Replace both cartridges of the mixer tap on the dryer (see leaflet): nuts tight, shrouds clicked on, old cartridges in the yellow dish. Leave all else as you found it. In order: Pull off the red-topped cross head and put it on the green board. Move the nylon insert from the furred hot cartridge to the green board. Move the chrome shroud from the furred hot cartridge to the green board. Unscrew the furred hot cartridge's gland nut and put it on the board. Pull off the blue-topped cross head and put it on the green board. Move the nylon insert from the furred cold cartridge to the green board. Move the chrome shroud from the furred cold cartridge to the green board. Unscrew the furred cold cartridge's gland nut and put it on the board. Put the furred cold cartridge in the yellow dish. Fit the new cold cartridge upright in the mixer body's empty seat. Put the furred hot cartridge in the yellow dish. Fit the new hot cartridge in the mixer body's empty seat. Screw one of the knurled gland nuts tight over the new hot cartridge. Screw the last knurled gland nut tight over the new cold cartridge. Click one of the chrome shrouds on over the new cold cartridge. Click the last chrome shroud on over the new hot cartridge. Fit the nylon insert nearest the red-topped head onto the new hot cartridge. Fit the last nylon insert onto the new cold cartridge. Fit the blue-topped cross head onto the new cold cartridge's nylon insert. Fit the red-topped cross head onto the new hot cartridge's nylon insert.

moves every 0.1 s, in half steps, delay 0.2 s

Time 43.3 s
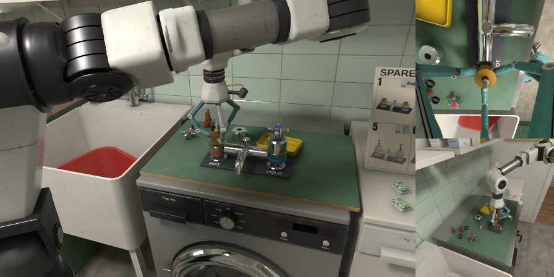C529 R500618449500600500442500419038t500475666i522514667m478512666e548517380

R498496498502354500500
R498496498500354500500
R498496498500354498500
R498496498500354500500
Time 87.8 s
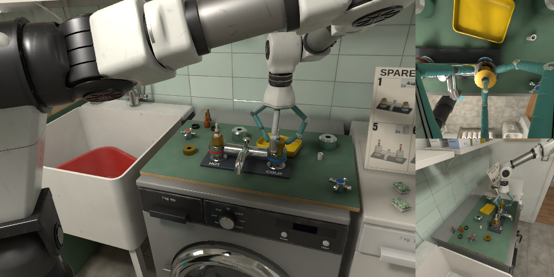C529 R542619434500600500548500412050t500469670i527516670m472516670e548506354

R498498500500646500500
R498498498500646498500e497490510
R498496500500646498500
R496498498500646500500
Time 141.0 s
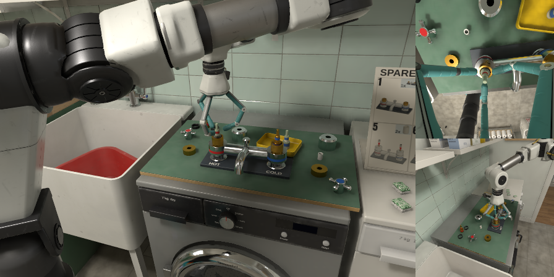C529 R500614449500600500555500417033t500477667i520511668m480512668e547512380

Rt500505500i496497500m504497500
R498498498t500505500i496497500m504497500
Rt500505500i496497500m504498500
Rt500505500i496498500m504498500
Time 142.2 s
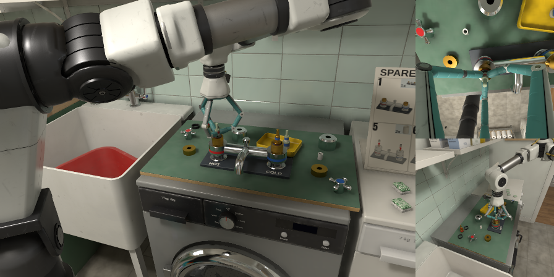C529 R500615449500600500555500417010t500490667i510506667m490506667e547513380

R502452498
R510452501
R531462510i496498498m504498498
R555474519500498500500t500504498i495498497m505498497
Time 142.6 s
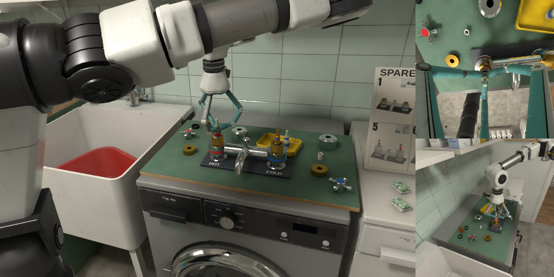C529 R500609449500600500555500417010t500489667i510506667m489506667e547510378

R584486531i495497497m506497497
R602494538
R612504541
R614514541500498498500e504518504
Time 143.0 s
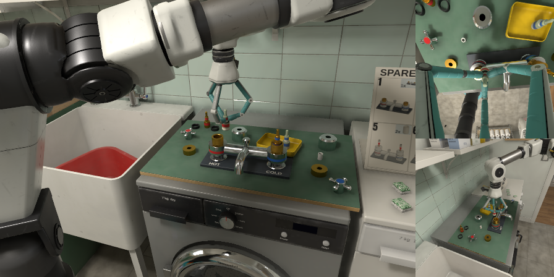C529 R511605454500600500556500417010t500490667i510506667m490506667e547508375

R612526541
R606534541
R594546536
R578554527
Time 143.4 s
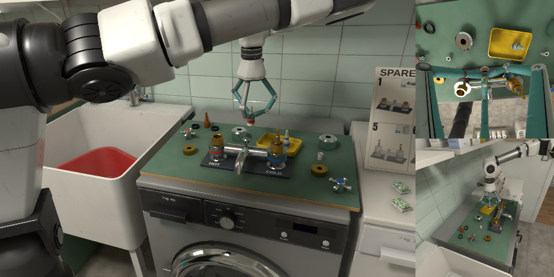C529 R531609462500600500557500418010t500490667i510505667m490506667e548512378

R553556517502498498500
R528548508
R508532502
hold
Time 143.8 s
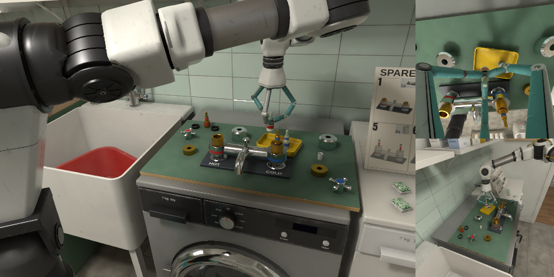C529 R545619467500600499557500418010t500490667i510505667m490506667e547517382

R498500498
hold
hold
R498514496
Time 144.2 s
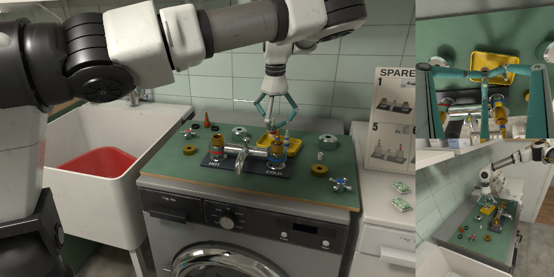C529 R545622467500600500558500418010t500490667i510505667m490506667e547517383

R498534496
R498544498
R498538500
R498524498
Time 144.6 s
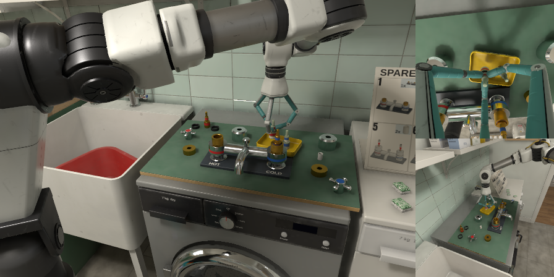C529 R545626467500600500558500418010t500490667i510505667m490506667e547519384

hold
hold
hold
Rt500502499i497499499m503499499
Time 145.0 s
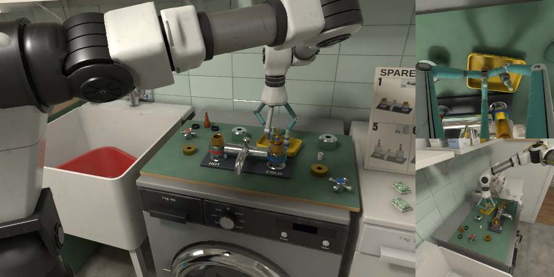C529 R545630467500600500558500418010t500490667i510505667m490506667e547520385

R498494498t500500501i499500500m501500500
Rt500499500i501500500m499500500
Rt500498500i502501500m498501500
Rt500498499
R498492498t500497500i502501500m498501500
R498474498t500491500i507504500m493504500
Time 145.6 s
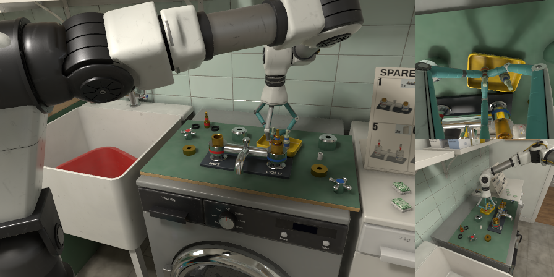C529 R546630467500600500558500418014t500487667i512506667m488507667e547520385

R496454498t500486500i511507500m489507500
R492442502t500488500i511507500m490506500
R484442507
R462450526
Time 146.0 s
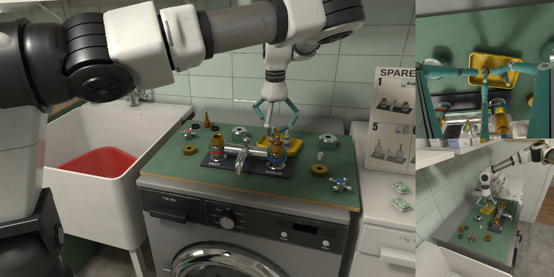C529 R545624467500600500558500418039t500474667i522513667m478513667e547518383

R439456542
R414466561
R401472572
R395480578
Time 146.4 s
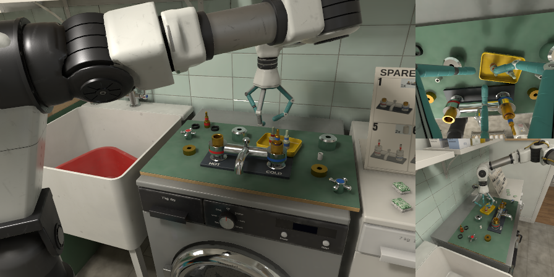C529 R536616474500600500558500418044t500472667i525514668m476514668e547521387

R393484580
R393490580
R391494577
R391500577e438562596
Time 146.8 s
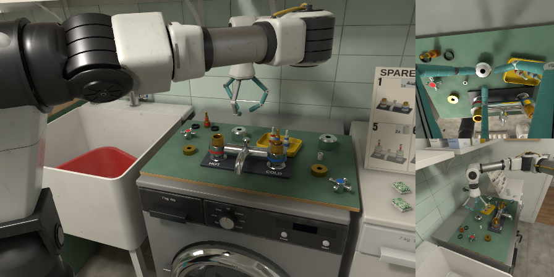C529 R518614489500600500558500418044t500472667i525514668m476514668e541536402

R393504578
R401510572
R414516561
R439524542
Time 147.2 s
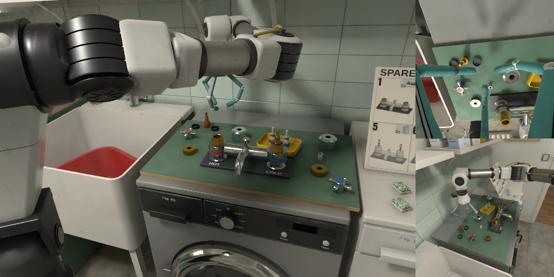C529 R499615503500600500558500418044t500472667i525514668m476514668e529546419

R462528524502502500500
R483520509
R492508502
hold
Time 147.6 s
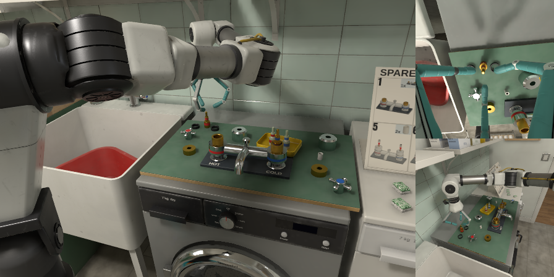C529 R491620509500600500557500418044t500472667i525514668m476514668e523550425

R498498498
hold
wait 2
R496512494t500504500i496498500m504497500
R495526492
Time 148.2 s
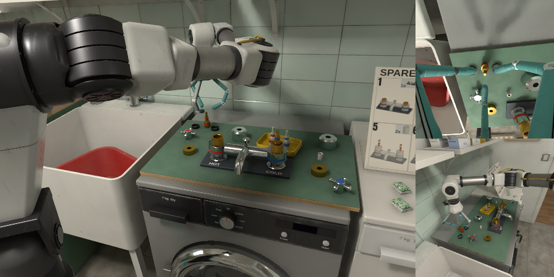C529 R490620509500600500557500418044t500472667i525514668m476514668e523551425

R495540492t500504500i496497500m504498500
R494542496t500504500i496497500m505498500
R496540498t500504500i496497500m504498500
R498532498t500504500i496498500m504497500
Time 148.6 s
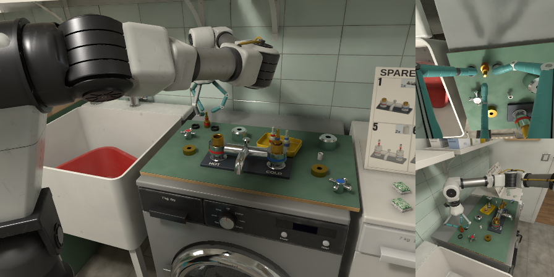C529 R490625509500600500557500418034t500477667i521512667m480511667e523553425

R500518498t500504500i496498500m504497500
Rt500504500i496498500m504498500
Rt500504500i496498500m504498500
Rt500504500i496498500m504498500
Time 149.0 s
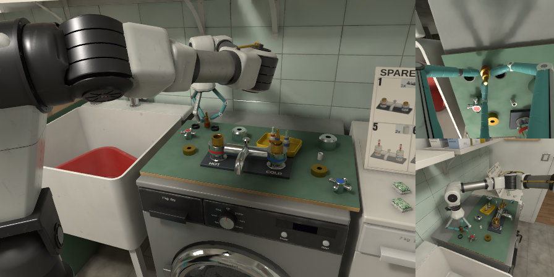C529 R490631509500600500557500418022t500482667i516509667m485508667e522554425

Rt500504500i496498500m504498500
Rt500504501i496498500m504498500
Rt500504501i499500500m504498500
Rt500500499i499499499m501499499
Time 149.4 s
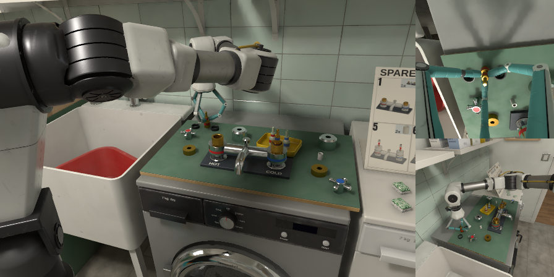C529 R490631509500600500557500418012t500487667i511507668m490506668e522554425

Rt500502497i496497497m504498497
R498494496i495497497
R498478496
R499458490t500502499
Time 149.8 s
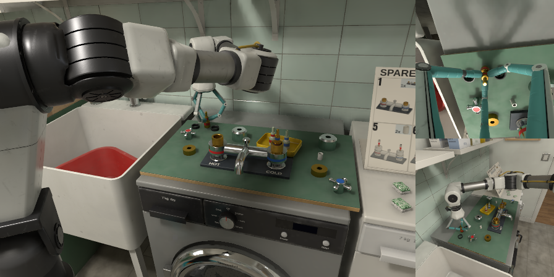C529 R490631509500600500557500418011t500488667i511506667m491505667e522554425

R502434472
R507420450
R511416423t500503499m504498498
R514424403i495498498
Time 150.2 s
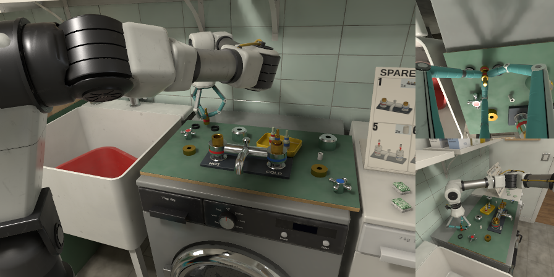C529 R490624506500600501557500418010t500488666i511506667m491505667e526550422

R517436387498502500500t500504498i494497497m505497497
R517448379
R518456375
R518464373
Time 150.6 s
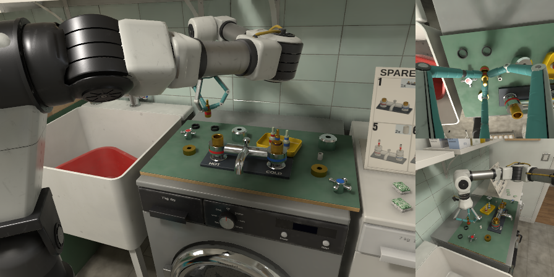C529 R493611489501600501556501417010t500488666i510506667m491505667e538540408

R518472371498502502500
R518478371
R517488383
R514496399e513424413
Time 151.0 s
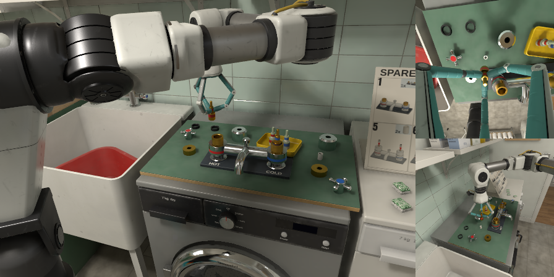C529 R497606467501600501556501417010t500488666i510506667m491505667e546524390

R508508428e506450440
R505516456
R503514478
hold
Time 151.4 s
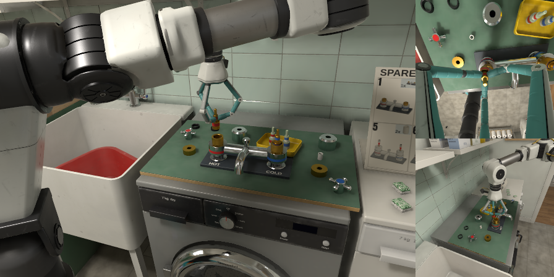C529 R499606451500600501555501417010t500488666i510506667m491505667e548513378

hold
hold
hold
R496508500
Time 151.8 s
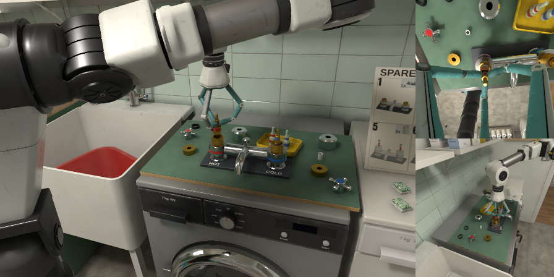C529 R500608449500600500555500417010t500488666i510506667m491505667e548512377

R496518500
R496526500
R498528498
R498528498
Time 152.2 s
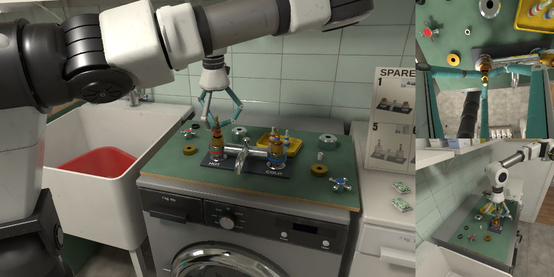C529 R500611449500600500555500417010t500489666i510506667m491505667e548513378

R498526498
R498516498
hold
hold
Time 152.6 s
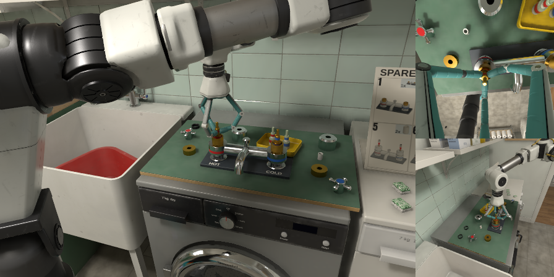C529 R500615449500600500555500417010t500489666i510506667m491505667e548514380

Rt500502499i496498498m504498498
R498498500t500501500i499499500m501499500
Rt500499500i501500500m499500500
Rt500499500i501501500m499501500
R498496498t500498500i502501500m498501500
R498492498t500497500i502501500m498501500
R498474498t500494500i505503500m494503500
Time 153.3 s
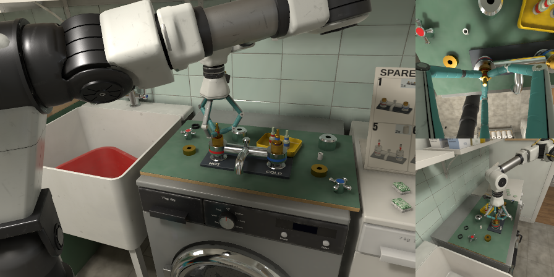C529 R500615449500600500555500417013t500487666i512507667m489506667e548514380

R496456498t500489500i509505500m490506500
R494444500500498498500t500485504i513507502m486508502
R488442501500492500500i511506503m489506503
R473454512500486500500t500493503
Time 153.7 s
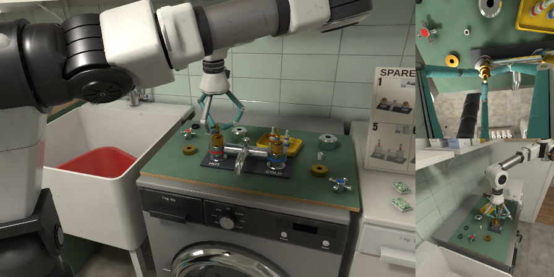C529 R499610449500600500556500417036t500475667i521512668m479512667e548513378

R457474521500478500500
R434506534498464500500
R419534543498448498500
R415560545500434500500
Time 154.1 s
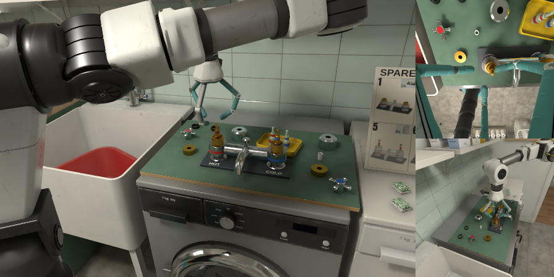C529 R493605453500600500566500425050t500469670i527516670m473515670e547518384

R419578543500428500500
R436592532502434500500
R450598523502444500500
R471588512502460500500
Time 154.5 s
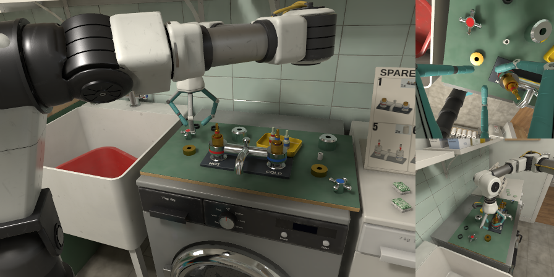C529 R479618461500600499591500458050t500469670i527516670m473515670e542536400

R484568505502474500500
R494538500
R498516498
hold
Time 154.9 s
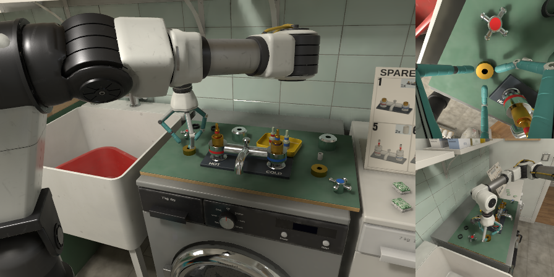C529 R475631463500600500597500476050t500469670i527516670m473515670e540543404

hold
hold
R496508498
R496520496
R496528496
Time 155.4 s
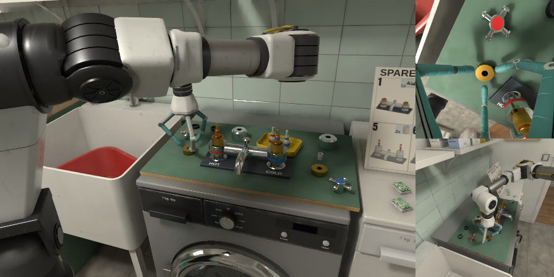C529 R475632463500600500597500476050t500469670i527516670m473515670e540543404

R498526498
R498516498500498500500
hold
hold
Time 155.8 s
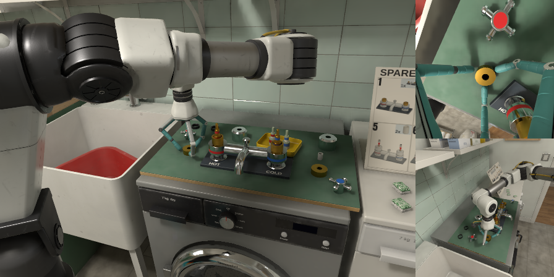C529 R475637463500600500597500477050t500469670i527516670m473515670e539545404

hold
R498500498t500503497i497499497m502499497
R498502498t500505497i496498497m504498497
Ri496498498m504498498
Rt500505500i496497500m505498500
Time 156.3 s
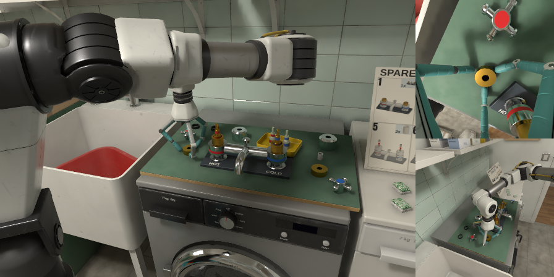C529 R475638463500600500597500477045t500471668i525515668m475514668e539545404

Rt500505500i500499500m500500501
Rt500501500i499500500m501500500
Rt500504497i494496497m506497497
R498496498t500508495i488493494m512493494
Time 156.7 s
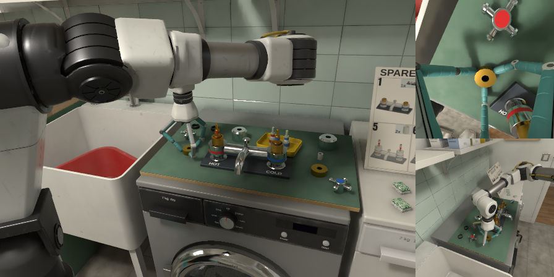C529 R475638463500600500597500477041t500475668i524514668m476514668e539545404

R498478498500494500500
R500456496500482500500
R504426494500458500500t500508496i489494495
R511404491500436500500
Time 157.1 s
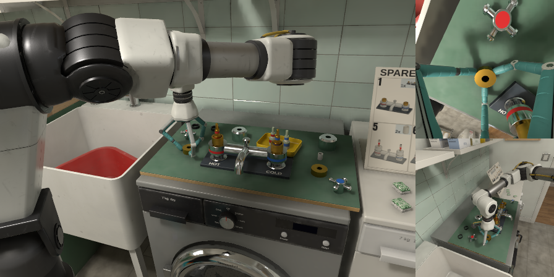C529 R475635463500600500598500481038t500476666i523513667m478513667e539544404

R519398487500416500500t500509496i487493494m512493494
R525404484500406500500t500510495i485492493m514492493
R531414480500400500500t500511495
R534422476500400498500m515491492
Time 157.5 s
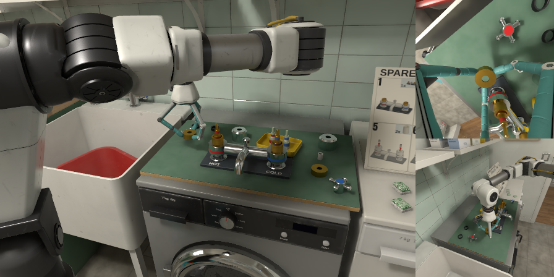C529 R478619461500600500596500527038t500476666i523513667m478513667e542536400

R540428474500400500500t500510495
R546434469498400500500
R560442464498402500500e518432429
R567452458498408500500e515426421
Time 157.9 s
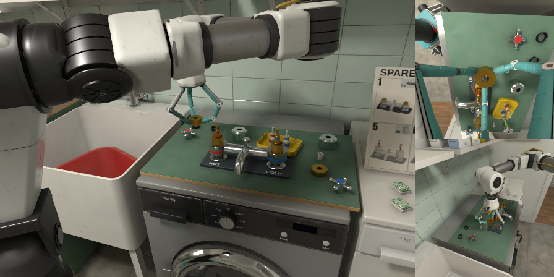C529 R486606457500600500563500578038t500476666i523513667m478513667e546525392

R565472460500426500500e511436423
R552496465500444500500
R533526478500462500500
R517548487498476500500
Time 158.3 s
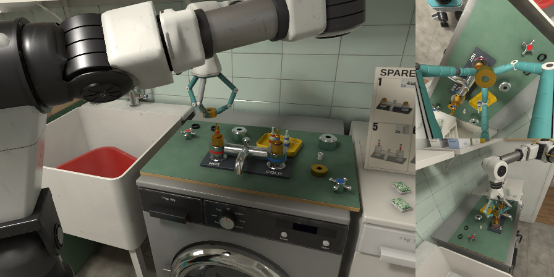C529 R497601451500600500519500598038t500476666i523513667m478513667e548514379

R506560494t500510496i484493493
R500556498500496498500
R498536498
R498516496
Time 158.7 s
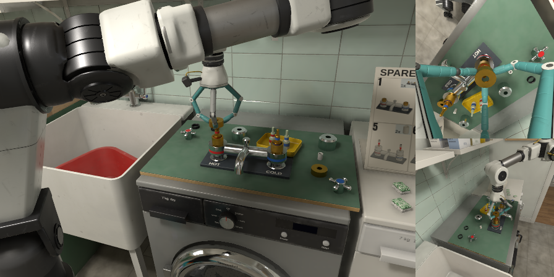C529 R500610449500600499509501600038t500477666i523513667m478513667e548514379

hold
hold
hold
R496508498t500508497i486494494m513492493
R496518496t500506498i488496495m511493494
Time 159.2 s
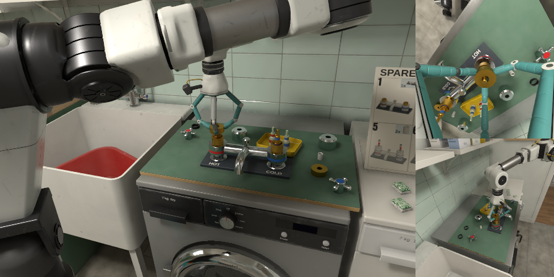C529 R500613449501600500508500600038t500477666i522513667m478513667e548514379

R496526496500498502500t500505499i490497496m510494495
R498524496500506502500t500504499i491497497m509496496
R498516498500546500500t500504499i493497497m508496496
R498506498502592500500t500503499m507497497
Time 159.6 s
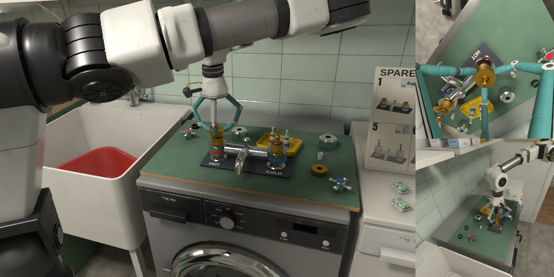C529 R499616449500600500508500600038t500476667i522514667m477512667e548515380

R496500500502624500500i494498498
R496500500500636500500i495498498m506497497
R496500500500638500500
R498500500500638500500t500503499e500506500
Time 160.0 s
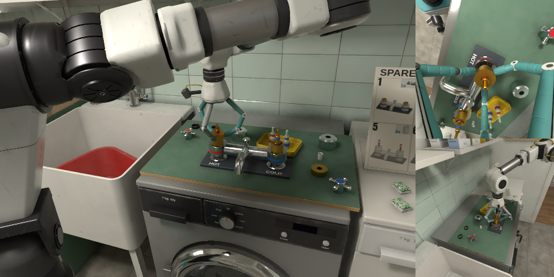C529 R499618449500600500559500581038t500475667i522514667m477513667e548515380

R498498498500638500500m506497498
R498498498500638500500i496498499
R498498498500640500500
R498498498500640500500
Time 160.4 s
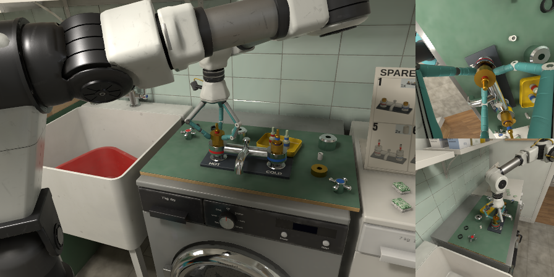C529 R499618449500600500600500509039t500475667i522514667m477513667e548515380

R498500498500638500500
R498500498500638500500
R498498498500638500500e500502498
R498498498500638500500
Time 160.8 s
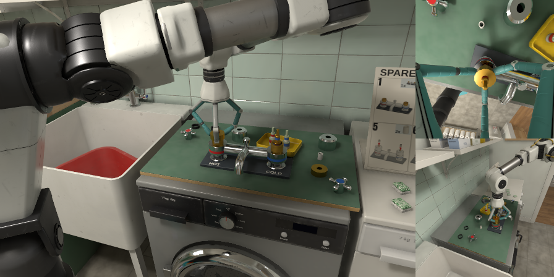C529 R499618449500600500572500431039t500475667i523514667m478513667e547514380

R496500498500638500500
R496500496500638500500
R496498496500638500500
R496498498500638500500
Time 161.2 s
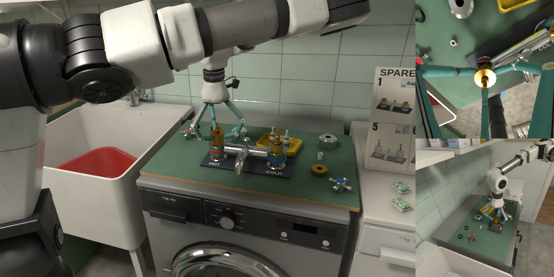C529 R499618449500600500495500400039t500475667i523513667m478513667e547514380

R496500498500638500500e500504502
R496500498500640500500
R496498498500640500500
R496498498500638500500
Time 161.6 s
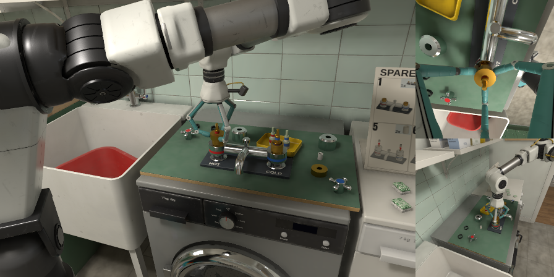C529 R500618449500600500422500438039t500474667i523513667m478513667e547514380

R496498498500638500500
R496498498500630500500t500504498m503497498
R496498498500592500500e502504496
hold
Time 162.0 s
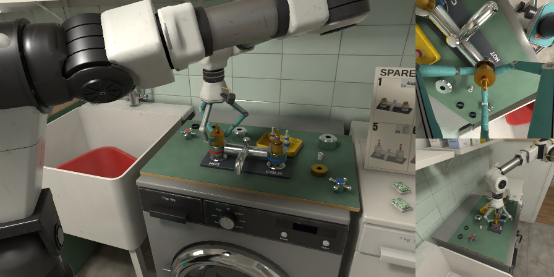C529 R500618449500600500402500518039t500474668i523513667m478512667e547514381

R496498498
hold
hold
R496498498500496500500t500503499i497499499m504499499
